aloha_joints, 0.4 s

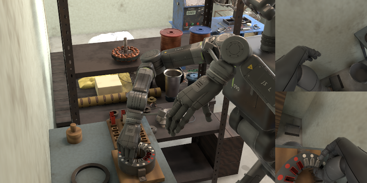R joints 66 37 -80 99 64 -50 9, 482 -60 78, 1 1 -100, 60 80 1, 11, tips 15 28 124, 16 65 125, 7 44 71, -10 41 63, -22 39 57. L joints 105 55 -62 113 82 -103 54, 424 240 431, 0 0 -100, -100 0 0, 96, tips 15 12 123, 21 -106 124, 4 -106 125, -13 -107 122, -28 -104 102. Torso joints 349. Camera 806 901 964, -29 -81 -50, -94 34 0
[1.835, 0.961, -1.090, 1.976, 1.425, -1.798, 0.945, 1.00, 0.015, 0.012, 0.123, 0.021, -0.106, 0.124, 0.004, -0.106, 0.125, -0.013, -0.107, 0.122, -0.028, -0.104, 0.102, 1.155, 0.653, -1.401, 1.724, 1.125, -0.880, 0.160, 0.12, 0.015, 0.028, 0.124, 0.016, 0.065, 0.125, 0.007, 0.044, 0.071, -0.010, 0.041, 0.063, -0.022, 0.039, 0.057, 0.349]

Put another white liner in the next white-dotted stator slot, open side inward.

[1.835, 0.960, -1.089, 1.978, 1.425, -1.799, 0.946, 1.00, 0.015, 0.012, 0.123, 0.021, -0.106, 0.124, 0.004, -0.106, 0.125, -0.013, -0.107, 0.122, -0.028, -0.104, 0.102, 1.171, 0.765, -1.355, 1.861, 1.061, -0.957, 0.343, 0.14, 0.015, 0.027, 0.124, 0.015, 0.067, 0.125, 0.006, 0.043, 0.074, -0.010, 0.040, 0.066, -0.022, 0.039, 0.059, 0.349]
